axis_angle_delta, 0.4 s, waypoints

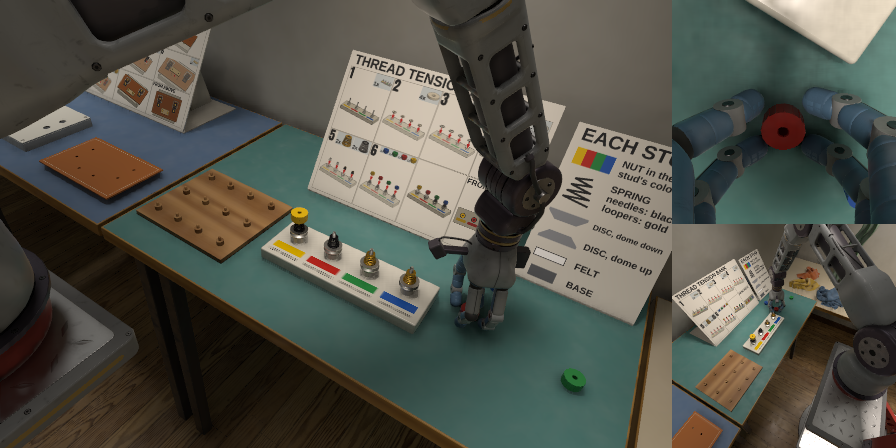R 676 -363 16, 0 1 -100, 86 52 0, 25, tips 18 -20 147, 18 20 147, -18 20 147, -18 -20 147. Base. Camera 120 -429 575, 68 40 -62, 55 -84 6

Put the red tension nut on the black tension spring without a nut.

position: 0.0 0.0 0.0; gripper: 1.2; thumb: 0.0 0.7 0.0; index: 0.0 -0.7 0.0; middle: 0.0 -0.7 0.0; ring: 0.0 0.7 0.0
